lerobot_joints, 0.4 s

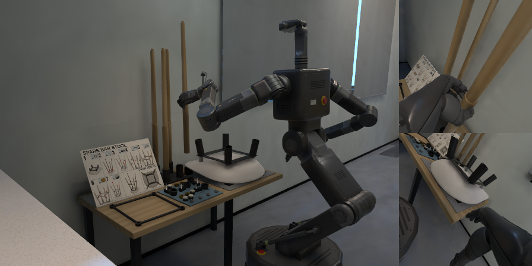R joints -49 32 9 114 75 -25 -60, 189 -301 629, 15 9 -99, 85 49 17, 96, tips 15 -12 123, 21 106 124, 4 106 125, -13 107 122, -28 104 102. L joints 52 46 -40 113 15 -79 125, 608 261 1026, 74 -41 -54, -47 -88 1, 28, tips 15 -24 124, 21 -68 126, 4 -67 125, -13 -61 121, -28 -62 109. Torso joints 264. Base. Camera -926 1567 1266, 72 -66 -21, -68 -73 0
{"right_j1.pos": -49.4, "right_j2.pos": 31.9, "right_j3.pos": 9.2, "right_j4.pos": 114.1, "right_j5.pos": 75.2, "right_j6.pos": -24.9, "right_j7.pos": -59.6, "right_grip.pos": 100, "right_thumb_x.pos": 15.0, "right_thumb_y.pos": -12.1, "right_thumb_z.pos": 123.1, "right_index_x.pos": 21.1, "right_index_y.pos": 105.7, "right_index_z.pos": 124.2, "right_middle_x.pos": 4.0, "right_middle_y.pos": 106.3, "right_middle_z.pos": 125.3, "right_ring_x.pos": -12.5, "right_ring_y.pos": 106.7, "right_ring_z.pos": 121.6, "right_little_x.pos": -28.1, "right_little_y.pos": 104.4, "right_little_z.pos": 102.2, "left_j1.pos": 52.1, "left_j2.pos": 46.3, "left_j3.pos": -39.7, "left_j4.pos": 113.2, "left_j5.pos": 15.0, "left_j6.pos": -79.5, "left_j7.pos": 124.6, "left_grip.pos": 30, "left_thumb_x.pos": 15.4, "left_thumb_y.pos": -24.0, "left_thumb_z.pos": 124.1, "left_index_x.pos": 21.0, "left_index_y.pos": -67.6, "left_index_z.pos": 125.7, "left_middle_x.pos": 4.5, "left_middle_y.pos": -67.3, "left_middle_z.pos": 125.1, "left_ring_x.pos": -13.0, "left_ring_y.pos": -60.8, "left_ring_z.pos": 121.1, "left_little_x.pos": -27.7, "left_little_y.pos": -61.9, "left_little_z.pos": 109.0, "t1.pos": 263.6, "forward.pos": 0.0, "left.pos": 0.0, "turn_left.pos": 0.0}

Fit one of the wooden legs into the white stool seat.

{"right_j1.pos": -49.4, "right_j2.pos": 31.9, "right_j3.pos": 9.3, "right_j4.pos": 114.1, "right_j5.pos": 75.3, "right_j6.pos": -24.8, "right_j7.pos": -59.7, "right_grip.pos": 100, "right_thumb_x.pos": 14.9, "right_thumb_y.pos": -12.0, "right_thumb_z.pos": 123.1, "right_index_x.pos": 21.1, "right_index_y.pos": 105.6, "right_index_z.pos": 124.3, "right_middle_x.pos": 3.9, "right_middle_y.pos": 106.3, "right_middle_z.pos": 125.3, "right_ring_x.pos": -12.6, "right_ring_y.pos": 106.7, "right_ring_z.pos": 121.6, "right_little_x.pos": -28.2, "right_little_y.pos": 104.3, "right_little_z.pos": 102.2, "left_j1.pos": 59.7, "left_j2.pos": 44.7, "left_j3.pos": -39.3, "left_j4.pos": 119.3, "left_j5.pos": 24.4, "left_j6.pos": -88.7, "left_j7.pos": 119.4, "left_grip.pos": 14, "left_thumb_x.pos": 20.1, "left_thumb_y.pos": -65.5, "left_thumb_z.pos": 105.3, "left_index_x.pos": 20.0, "left_index_y.pos": -40.6, "left_index_z.pos": 115.2, "left_middle_x.pos": 4.9, "left_middle_y.pos": -53.8, "left_middle_z.pos": 119.9, "left_ring_x.pos": -12.0, "left_ring_y.pos": -55.7, "left_ring_z.pos": 119.1, "left_little_x.pos": -27.7, "left_little_y.pos": -61.8, "left_little_z.pos": 109.0, "t1.pos": 263.3, "forward.pos": 0.1, "left.pos": 0.1, "turn_left.pos": 0.0}
